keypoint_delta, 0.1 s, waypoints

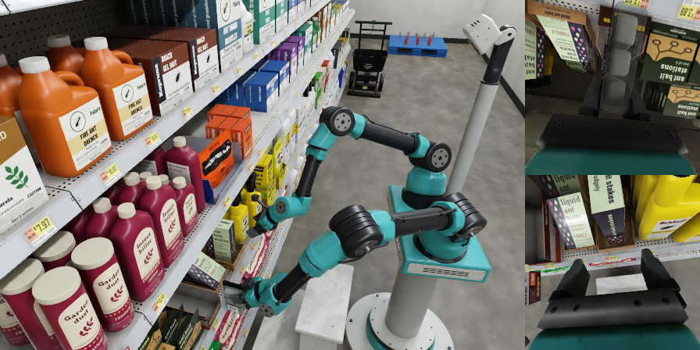R -47 987 1128, -69 69 22, 30 0 95, 82. L -106 1048 837, -81 50 30, -35 0 -94, 34. Camera 1212, -1 54 84, 100 1 0

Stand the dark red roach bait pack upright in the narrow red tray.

R501501500498497500498499500 L491501496501500496494500489
